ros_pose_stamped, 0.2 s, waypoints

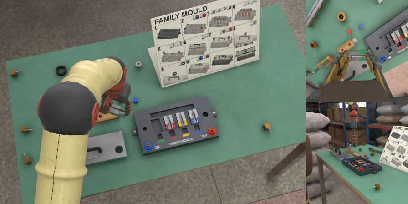R 423 -360 138, 1 1 -100, -80 -60 -1, 55. Base. Camera -99 -149 1433, 33 -23 -91, -56 -83 1
pose: {position: {x: 0.4230, y: -0.3599, z: 0.1383}, orientation: {x: -0.894, y: 0.448, z: -0.001, w: 0.005}}
gripper: {position: 0.0553}
base: {forward: 0.0000, left: 0.0000, turn_left: 0.000}

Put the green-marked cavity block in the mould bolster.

pose: {position: {x: 0.3906, y: -0.3929, z: 0.1385}, orientation: {x: -0.810, y: 0.586, z: 0.000, w: 0.000}}
gripper: {position: 0.0455}
